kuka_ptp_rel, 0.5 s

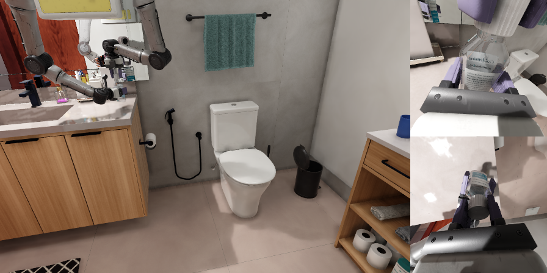R joints 13 15 -56 113 -159 107 67, 300 -29 1128, -2 1 -100, -9 -100 0, 35. L joints 21 17 -104 77 -84 -65 -55, 308 -34 1035, 85 -52 -5, -52 -85 1, 60. Torso joints 731. Base. Camera -1209 -304 1385, 89 -16 -44, -19 -98 -3

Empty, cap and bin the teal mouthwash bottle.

R: PTP_REL {A1 0.06, A2 0.02, A3 0.04, A4 -0.02, A5 0.03, A6 0.01, A7 -0.04}
R: GRIP(0.5)
L: PTP_REL {A1 0.05, A2 -0.05, A3 0.03, A4 -0.05, A5 0.01, A6 0.03, A7 0.02}
L: GRIP(51.1)
SET_base({forward 1.0, left -64.2, turn_left 0.00})
